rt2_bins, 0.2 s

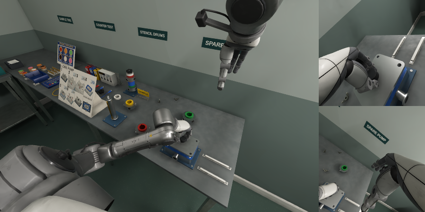R 559 74 508, 0 0 -100, 100 0 0, 104, tips 9 -10 133, 25 112 135, 7 113 135, -11 113 131. L 551 161 113, 3 -2 -100, -87 50 -3, 23, tips 15 -29 134, 26 -68 136, 7 -67 135, -11 -46 60. Base. Head 31 41. Camera 130 46 719, 64 39 -66, 52 -85 0

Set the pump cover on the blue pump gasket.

0 128 128 128 128 128 128 0 128 128 128 128 128 128 128 128 128 128 128 128 128 128 124 128 128 128 236 128 128 128 128 128 128 128 128 128 128 128 128 128 128 128 128 128
